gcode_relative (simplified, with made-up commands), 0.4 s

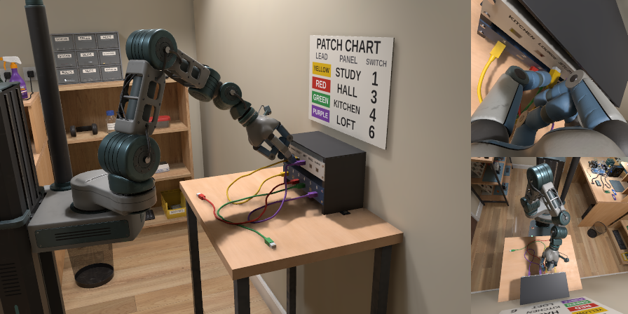R 617 20 980, 67 -15 -73, -1 -98 19, 7, tips 0 -10 157, -15 0 129, 0 16 161, 23 0 97. Base. Camera 233 -1149 1372, 18 94 -30, 98 -20 -4

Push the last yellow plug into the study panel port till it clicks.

G91 G1 X0.0 Y0.0 Z0.0 A0.0 B0.0 C0.0 S33.1
M100 (thumb) 0.0 -23.6 3.9
M100 (middle) 0.0 25.2 5.6
